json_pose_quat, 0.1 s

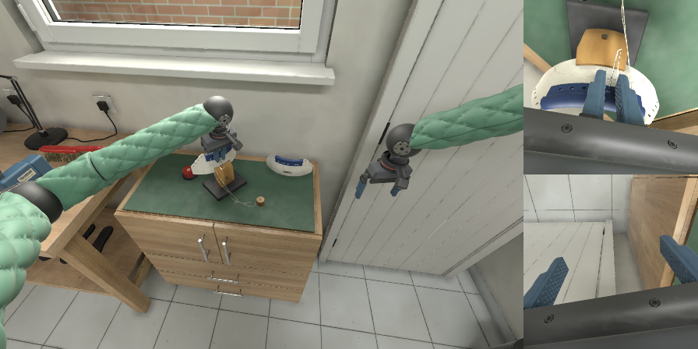R 589 -420 166, 0 0 -100, 0 100 0, 110. L 784 88 189, 18 11 -98, -51 86 0, 13. Base. Camera 145 -10 724, 71 -6 -70, -9 -100 0
{"right": {"position": [0.589, -0.420, 0.166], "rotation": [0.001, 0.000, -1.000, -0.002], "gripper": 0.110}, "left": {"position": [0.784, 0.088, 0.189], "rotation": [0.103, -0.265, 0.958, 0.030], "gripper": 0.013}, "base": [0.000, 0.000, 0.000]}

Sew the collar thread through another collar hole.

{"left": {"position": [0.779, 0.085, 0.184], "rotation": [0.117, -0.267, 0.956, 0.033], "gripper": 0.017}}
